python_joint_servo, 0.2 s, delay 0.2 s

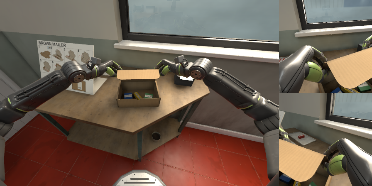R joints 69 47 -59 104 66 -44 53, 571 -86 157, 16 63 -76, 94 15 32, 1, tips 12 41 123, 20 56 124, 5 56 123, -13 54 122, -28 55 109. L joints 71 52 -63 108 61 -41 63, 564 102 158, 21 -64 -74, -94 7 -32, 1, tips 13 -41 122, 22 -56 124, 5 -58 124, -13 -56 122, -27 -57 109. Torso joints 267. Base. Head 0 44. Camera 103 1 460, 72 0 -69, 0 -100 0
right.servo_j([1.208, 0.828, -1.023, 1.819, 1.146, -0.767, 0.929])
right.gripper.move(0.001)
right.move_thumb(0.012, 0.041, 0.123)
right.move_index(0.020, 0.056, 0.124)
right.move_middle(0.005, 0.056, 0.123)
right.move_ring(-0.013, 0.054, 0.122)
right.move_little(-0.028, 0.055, 0.109)
left.servo_j([1.242, 0.909, -1.095, 1.892, 1.062, -0.720, 1.103])
left.gripper.move(0.001)
left.move_thumb(0.013, -0.041, 0.122)
left.move_index(0.022, -0.056, 0.124)
left.move_middle(0.005, -0.058, 0.124)
left.move_ring(-0.013, -0.056, 0.122)
left.move_little(-0.027, -0.057, 0.109)
torso.move(0.267)
base.move(0.000, 0.000, 0.000)
head.move(0.000, 0.760)

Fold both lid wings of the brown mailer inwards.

right.servo_j([1.206, 0.840, -1.021, 1.811, 1.176, -0.764, 0.904])
right.gripper.move(0.038)
right.move_thumb(0.014, 0.021, 0.123)
right.move_index(0.019, 0.073, 0.125)
right.move_middle(0.005, 0.075, 0.125)
right.move_ring(-0.013, 0.071, 0.122)
right.move_little(-0.027, 0.072, 0.109)
left.servo_j([1.241, 0.921, -1.095, 1.891, 1.084, -0.717, 1.089])
left.gripper.move(0.041)
left.move_thumb(0.014, -0.015, 0.124)
left.move_index(0.022, -0.080, 0.125)
left.move_middle(0.005, -0.079, 0.125)
left.move_ring(-0.013, -0.078, 0.121)
left.move_little(-0.028, -0.077, 0.109)
